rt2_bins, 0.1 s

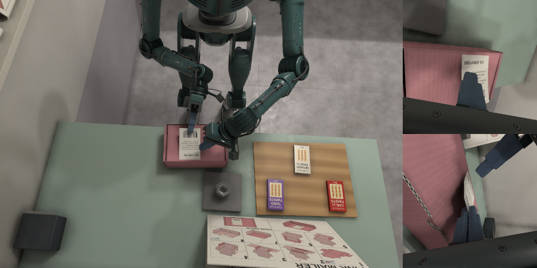R 512 -77 104, 93 -16 -34, 35 2 94, 0. L 583 -27 120, 15 -58 -80, -3 -81 58, 0. Base. Camera 920 -17 1063, -38 -2 -93, -6 100 0

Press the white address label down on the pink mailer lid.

0 127 127 123 128 129 128 255 131 119 120 128 128 128 254 128 128 128
